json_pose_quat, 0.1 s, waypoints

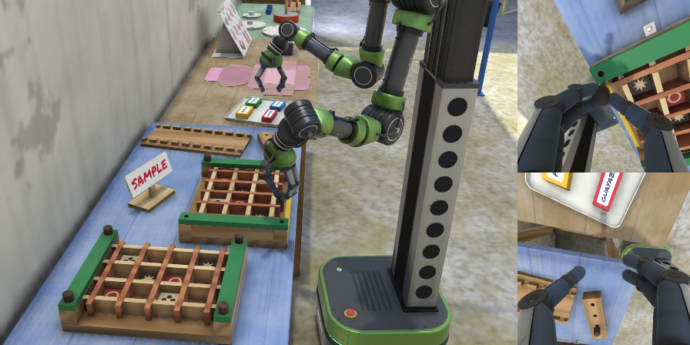R 438 -390 150, -1 0 -100, -99 -15 0, 48, tips 0 -33 145, 12 32 147, -12 32 147. L 456 463 157, -5 4 -100, 78 -62 -6, 12, tips 0 14 144, 12 -15 146, -12 -15 146. Base. Camera 566 1769 914, -3 -88 -47, -100 3 1
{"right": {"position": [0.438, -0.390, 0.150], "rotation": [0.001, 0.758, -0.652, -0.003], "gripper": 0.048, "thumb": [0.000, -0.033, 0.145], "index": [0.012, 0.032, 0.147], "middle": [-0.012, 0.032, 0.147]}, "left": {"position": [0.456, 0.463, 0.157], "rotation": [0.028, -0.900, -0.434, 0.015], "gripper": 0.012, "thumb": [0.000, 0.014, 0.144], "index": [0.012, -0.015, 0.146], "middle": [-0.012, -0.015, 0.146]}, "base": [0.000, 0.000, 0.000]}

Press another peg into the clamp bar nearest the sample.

{"right": {"position": [0.438, -0.391, 0.150], "rotation": [0.001, 0.760, -0.650, -0.003], "thumb": [0.000, -0.032, 0.146], "index": [0.012, 0.033, 0.147], "middle": [-0.012, 0.031, 0.147]}, "left": {"position": [0.457, 0.478, 0.144], "rotation": [0.033, -0.897, -0.441, 0.013], "gripper": 0.000, "thumb": [0.000, -0.014, 0.129], "index": [0.012, 0.009, 0.134], "middle": [-0.012, 0.010, 0.134]}, "base": [0.000, 0.000, 0.001]}
